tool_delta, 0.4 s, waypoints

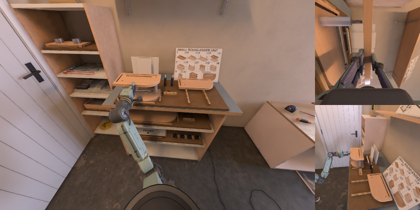R -153 336 587, 10 -4 99, 0 -100 -4, 18. Base. Head 5 40. Camera 488, 0 64 77, 100 0 0

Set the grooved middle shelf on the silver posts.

R499491499498500500483 B500500500
